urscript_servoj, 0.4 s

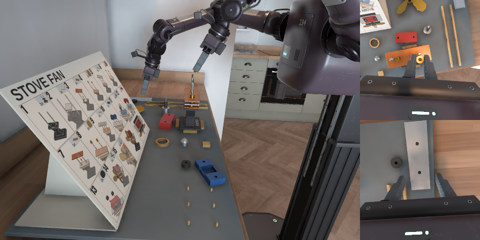R joints 103 32 -123 67 -57 10 -52, 670 -267 62, 28 0 -96, 2 -100 1, 63. L joints 129 14 -103 117 -69 5 -1, 443 -32 224, 44 -12 -89, -27 -96 0, 14. Torso joints 776. Base. Camera 499 789 381, 0 -91 -40, -100 -2 5
servoj([1.8041, 0.5516, -2.1471, 1.1691, -0.9933, 0.1779, -0.9044]) # right
rq_move(108) # right
servoj([2.2564, 0.2503, -1.8054, 2.0364, -1.1969, 0.0916, -0.0255]) # left
rq_move(222) # left
set_torso([0.776])
set_base([0.000, 0.000, 0.0000])

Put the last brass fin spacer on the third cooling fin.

servoj([1.8049, 0.5526, -2.1468, 1.1709, -0.9936, 0.1773, -0.9039]) # right
servoj([2.2305, 0.2388, -1.8281, 2.0013, -1.1802, 0.0651, -0.0425]) # left
rq_move(255) # left
